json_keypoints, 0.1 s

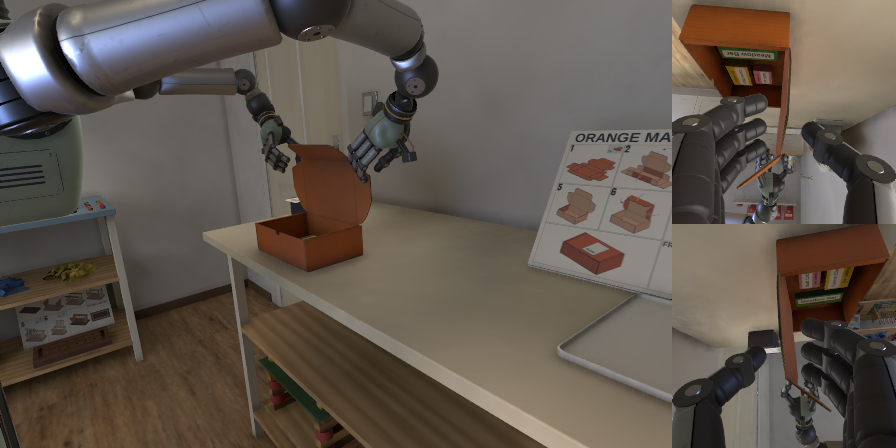R 660 -178 219, 8 67 -73, -99 11 -1, 30, tips 0 -25 145, 23 23 147, 0 23 147, -23 23 147. L 673 179 217, 0 -68 -73, 100 -2 1, 30, tips 0 25 144, 23 -23 147, 0 -23 147, -23 -23 146. Base. Camera 56 -864 326, 57 78 -24, 80 -60 -7
{"right": {"points": [650.4, -258.9, 306.8, 684.6, -180.7, 218.9, 634.9, -175.4, 218.5], "thumb": [0.0, -25.0, 144.7], "index": [23.0, 23.0, 146.6], "middle": [0.0, 22.7, 146.9], "ring": [-23.0, 22.5, 146.6]}, "left": {"points": [673.5, 260.8, 305.0, 698.3, 178.4, 217.6, 648.1, 179.1, 217.1], "thumb": [0.0, 24.9, 144.4], "index": [23.0, -22.8, 146.8], "middle": [0.0, -23.1, 146.7], "ring": [-23.0, -22.5, 146.4]}, "base": [0.0, 0.0, 0.000]}

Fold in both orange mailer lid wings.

{"right": {"points": [651.8, -242.9, 289.7, 686.2, -164.7, 201.8, 636.2, -159.3, 201.4], "thumb": [0.0, -25.3, 144.7], "index": [23.0, 23.1, 146.5], "middle": [0.0, 22.8, 146.8], "ring": [-23.0, 22.6, 146.6]}, "left": {"points": [673.0, 246.3, 288.8, 697.8, 163.8, 201.5, 647.6, 164.5, 201.0], "thumb": [0.0, 25.5, 144.5], "index": [23.0, -23.1, 146.8], "middle": [0.0, -23.3, 146.4], "ring": [-23.0, -22.3, 146.9]}, "base": [-0.1, 0.0, 0.000]}
